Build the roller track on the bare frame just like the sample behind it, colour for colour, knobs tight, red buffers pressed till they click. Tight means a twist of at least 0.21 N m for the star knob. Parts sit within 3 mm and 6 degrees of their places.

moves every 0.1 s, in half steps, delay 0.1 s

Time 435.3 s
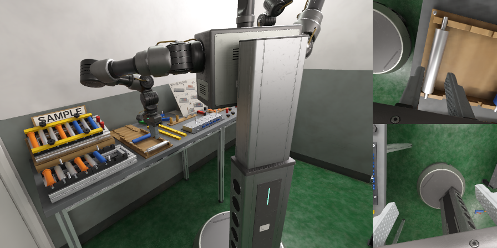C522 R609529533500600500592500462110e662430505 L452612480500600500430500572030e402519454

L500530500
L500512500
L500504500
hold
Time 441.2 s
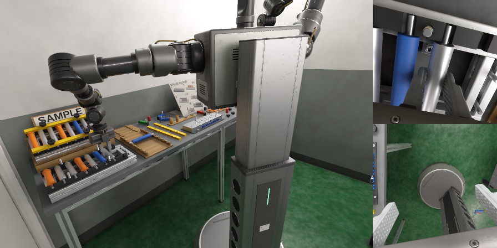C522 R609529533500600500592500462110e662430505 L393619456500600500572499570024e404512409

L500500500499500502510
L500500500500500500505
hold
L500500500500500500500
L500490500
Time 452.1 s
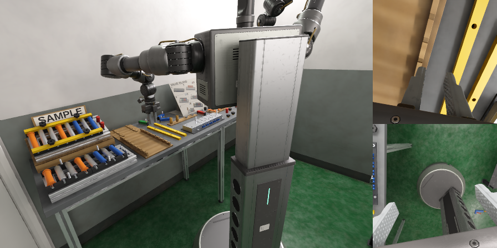C522 R609529533500600500592500462110e662430505 L442608531500600500568500574027e413515484

L542518531
L529526522
L515538510
L503544502
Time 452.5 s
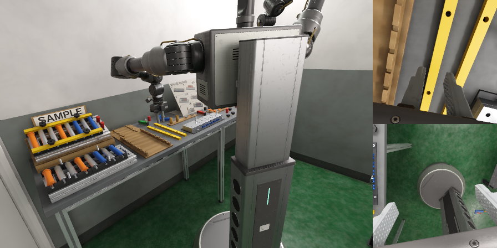C522 R609529533500600500592500462110e662430505 L452612538500600500567500574027e420518494

L498534499e505514503
L498520499
L500508500
hold
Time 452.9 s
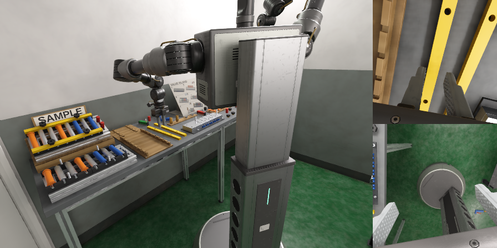C522 R609529533500600500592500462110e662430505 L452619539500600500568500574027e421521495

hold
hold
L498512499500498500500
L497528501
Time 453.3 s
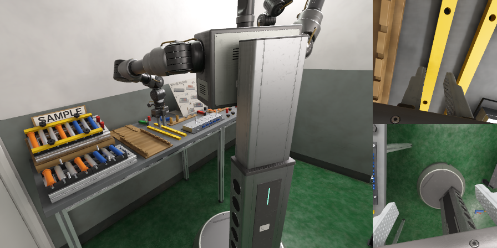C522 R609529533500600500592500462110e662430505 L452619539500600500568500574027e421522495

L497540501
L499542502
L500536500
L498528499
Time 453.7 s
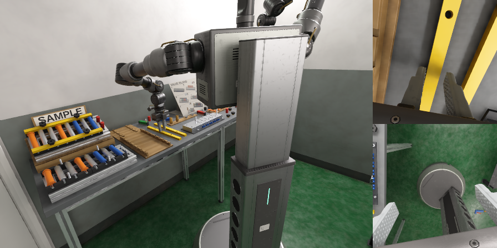C522 R609529533500600500592500462110e662430505 L452627539500600500567500574027e423526495

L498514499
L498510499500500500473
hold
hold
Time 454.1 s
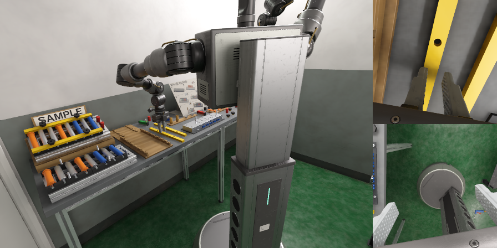C522 R609529532500600500592500462110e662430505 L452628539500600500567500574015e423528496

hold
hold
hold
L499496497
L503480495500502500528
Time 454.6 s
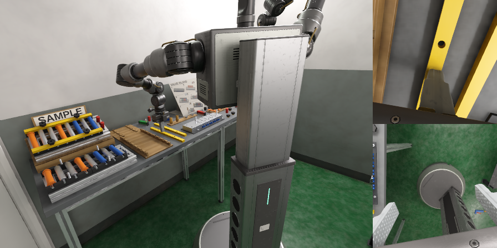C522 R609529532500600500592500462110e662430505 L452628539500600500567500574000e423528496

L513464485
L525456474500502500500
L530460467500502500500
L526472472500504500500
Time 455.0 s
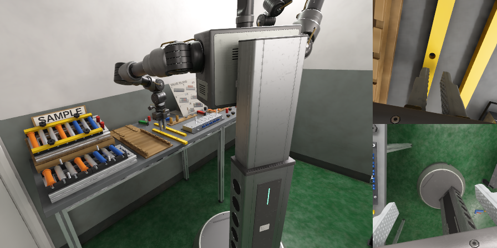C522 R609529533500600500592500462110e662430505 L454623536500600500568500573025e421525494

L518488481
L510498490
L503502495
L501500498
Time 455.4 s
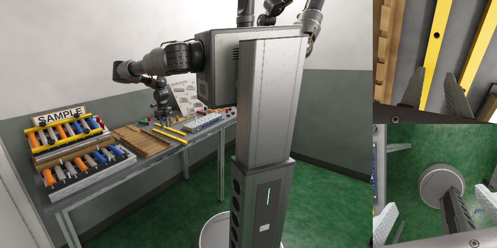C522 R609529533500600500592500462110e662430505 L458619532500600500569500572028e420523493

hold
hold
hold
L502484497
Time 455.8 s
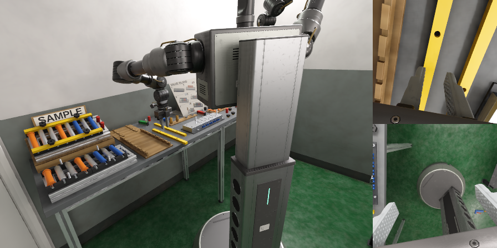C522 R609529533500600500592500462110e662430505 L459619532500600500569500572028e420523493

L506470492
L512468479
L520480467e495484497
L520494467
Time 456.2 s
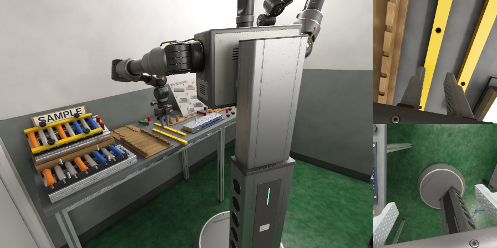C522 R609529533500600500592500462110e662430505 L460615530500600500569500572028e419521493

L517508475
L508522484
L504530493
L501526498
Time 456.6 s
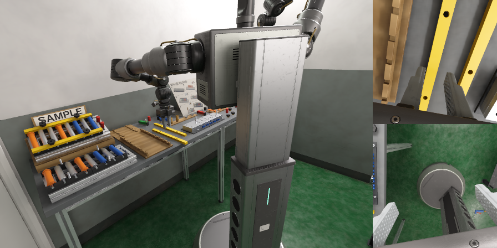C522 R609529533500600500592500462110e662430505 L463615525500600500569500572028e419521492

L500514500
hold
L500500500
hold
